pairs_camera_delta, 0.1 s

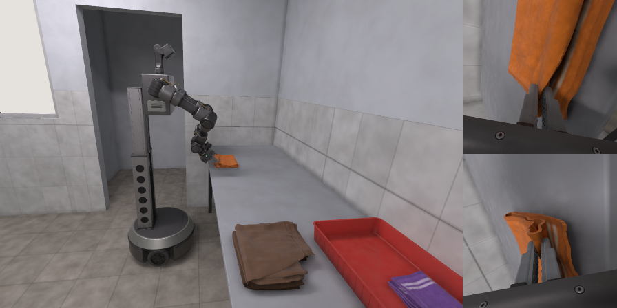R -113 64 1758, 80 53 30, -59 79 16, 6. L -143 2 1947, 79 53 30, -59 79 17, 7. Base. Camera 638, 4 -95 -30

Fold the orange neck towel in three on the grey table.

R: position x=-2 y=+2 z=+0 grip=-2 | L: position x=-2 y=+2 z=+1 grip=-2
